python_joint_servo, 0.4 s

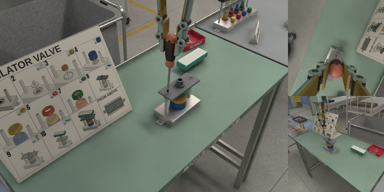R joints -31 45 66 0 69 -73, 837 492 288, 0 0 -100, 97 25 0, 31. Torso joints 156. Camera 379 1066 736, 53 -54 -66, -71 -70 0
arm.servo_j([-0.546, 0.782, 1.157, 0.002, 1.200, -1.282])
arm.gripper.move(0.031)
torso.move(0.156)

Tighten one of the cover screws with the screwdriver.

arm.servo_j([-0.548, 0.789, 1.150, -0.001, 1.204, -0.578])
arm.gripper.move(0.000)
